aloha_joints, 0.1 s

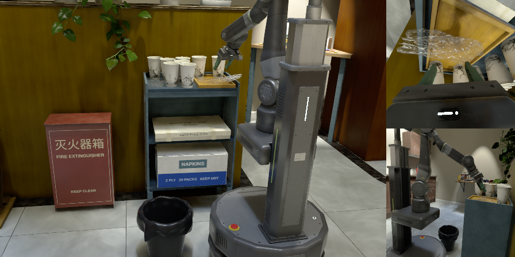R joints -22 13 106 0 27 1, 513 112 863, 51 21 -83, -37 93 0, 70. Torso joints 261. Base. Camera -1381 715 1229, 91 -22 -35, -22 -97 3
[-0.383, 0.230, 1.858, -0.003, 0.468, 0.009, 0.64, 0.261, 0.000, 0.000, 0.000]

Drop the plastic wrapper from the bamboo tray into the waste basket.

[-0.376, 0.237, 1.856, -0.008, 0.460, 0.011, 0.64, 0.261, 0.000, 0.000, 0.000]
